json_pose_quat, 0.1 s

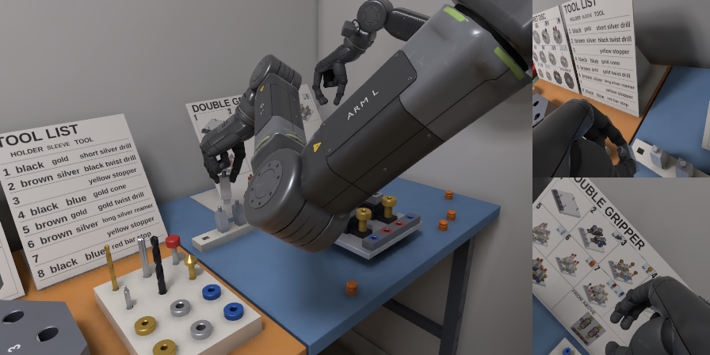R 654 -16 252, 0 0 -100, 90 43 0, 20, tips 15 29 124, 24 64 126, 6 65 125, -10 41 66, -21 39 59. L 533 330 153, 16 -7 -98, -41 -91 0, 6, tips 15 -33 124, 15 -62 125, 7 -45 62, -10 -42 56, -22 -42 51. Base. Camera -157 584 425, 84 -42 -36, -46 -89 -4
{"right": {"position": [0.654, -0.016, 0.252], "rotation": [0.002, 0.533, 0.846, 0.000], "gripper": 0.020, "thumb": [0.015, 0.029, 0.124], "index": [0.024, 0.064, 0.126], "middle": [0.006, 0.065, 0.125], "ring": [-0.010, 0.041, 0.066], "little": [-0.021, 0.039, 0.059]}, "left": {"position": [0.533, 0.330, 0.153], "rotation": [0.017, 0.974, -0.207, 0.085], "gripper": 0.006, "thumb": [0.015, -0.033, 0.124], "index": [0.015, -0.062, 0.125], "middle": [0.007, -0.045, 0.062], "ring": [-0.010, -0.042, 0.056], "little": [-0.022, -0.042, 0.051]}, "base": [0.000, 0.000, 0.000]}

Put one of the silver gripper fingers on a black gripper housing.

{"right": {"rotation": [0.003, 0.533, 0.846, 0.000], "gripper": 0.021, "middle": [0.006, 0.064, 0.125], "ring": [-0.010, 0.041, 0.065], "little": [-0.021, 0.039, 0.060]}, "left": {"position": [0.520, 0.304, 0.164], "rotation": [0.032, 0.925, -0.371, 0.081], "gripper": 0.000, "thumb": [0.017, -0.053, 0.117], "index": [0.018, -0.043, 0.118], "ring": [-0.011, -0.042, 0.057]}}
